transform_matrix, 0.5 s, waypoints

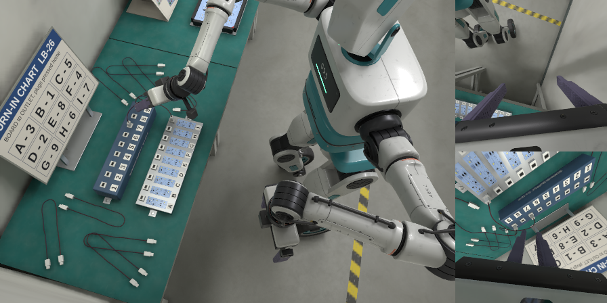R 666 -103 173, 62 -25 -74, 74 48 46, 25. L 362 377 260, 0 0 -100, 0 100 0, 128. Base. Camera 525 563 1183, -9 -42 -91, -99 17 2
right matrix: -0.240 0.744 0.624 0.666 0.837 0.484 -0.254 -0.103 -0.491 0.461 -0.739 0.173; gripper: 0.025
left matrix: -1.000 0.000 0.000 0.362 0.000 1.000 -0.001 0.377 0.000 -0.001 -1.000 0.260; gripper: 0.128
base: 0.000 0.000 0.000

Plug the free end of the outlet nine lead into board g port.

right matrix: 0.255 0.704 0.663 0.612 0.964 -0.133 -0.230 -0.121 -0.074 0.698 -0.713 0.160
left matrix: -1.000 0.000 0.000 0.363 0.000 1.000 0.000 0.376 0.000 0.000 -1.000 0.260
